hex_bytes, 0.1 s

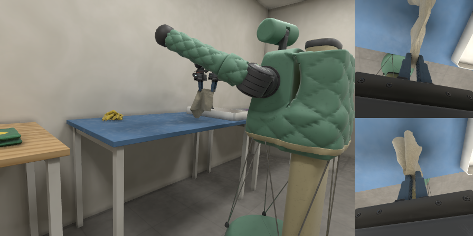R 186 -7 1598, 8 99 -9, 72 0 69, 8. L 269 -8 1512, -9 99 9, 72 0 69, 13. Base. Camera 1040, 1 14 99, 100 -4 0

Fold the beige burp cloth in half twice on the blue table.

8007F97FF800800800F218038007FA800800800F148007EF800
